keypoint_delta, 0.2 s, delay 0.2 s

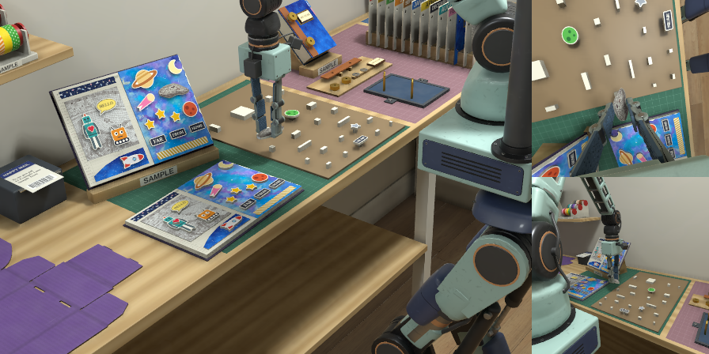R -31 838 1721, 1 100 0, 78 -1 -62, 29. Base. Camera 917, -2 49 87, 100 4 0

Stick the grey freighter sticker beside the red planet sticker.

R447505423503500497497501504 B500500500
